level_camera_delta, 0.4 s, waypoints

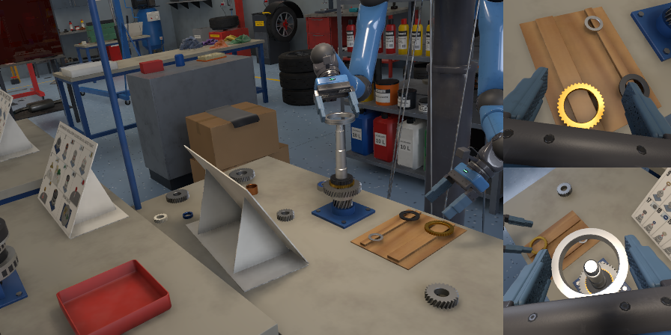R 212 371 1271, 7 64 -76, -100 0 -9, 87. L 443 604 1106, -77 64 -6, -9 -1 100, 90. Base. Camera 695, -4 37 93, 99 11 0

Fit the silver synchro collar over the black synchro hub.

R499636501500500500488 L500500500 B500500500
